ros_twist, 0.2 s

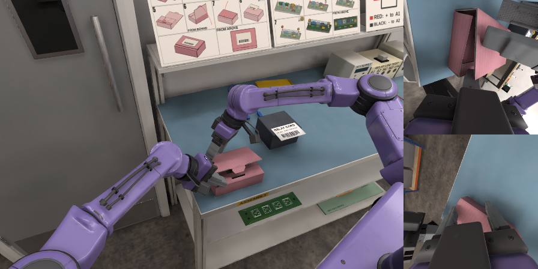R 531 -80 67, 12 38 -92, 37 -87 -32, 66. L 434 -28 61, -26 -68 -68, -11 -68 72, 0. Base. Camera 126 273 646, 59 -44 -68, -60 -80 0

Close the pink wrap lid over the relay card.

right_twist: {linear: {x: 0.000, y: 0.000, z: 0.000}, angular: {x: 0.00, y: 0.00, z: 0.00}}
right_gripper: {position: 0.066}
left_twist: {linear: {x: 0.000, y: 0.000, z: 0.000}, angular: {x: 0.00, y: 0.00, z: 0.00}}
left_gripper: {position: 0.001}
cmd_vel: {linear: {x: 0.000, y: 0.000}, angular: {z: 0.00}}
